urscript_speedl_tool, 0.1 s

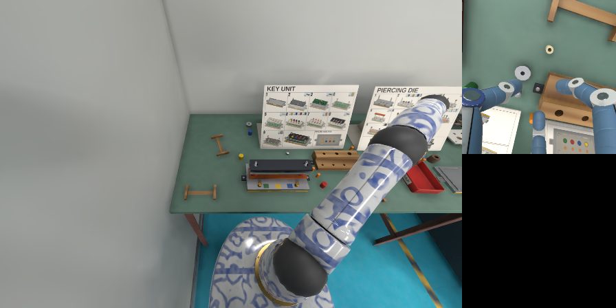R 619 591 446, -1 100 -2, -97 -1 25, 49, tips 0 -33 146, 28 16 147, -28 16 147. Base. Camera 688, 0 79 61, 100 0 0

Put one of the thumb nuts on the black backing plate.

speedl(in_tool([-0.013, -0.067, 0.138, 0.01, -0.01, -0.48]), a=5)
rq_move(165)
set_thumb([0.000, 0.000, 0.000])
set_index([0.000, 0.000, 0.000])
set_middle([0.000, 0.000, 0.000])
set_base([0.000, 0.000, 0.00])
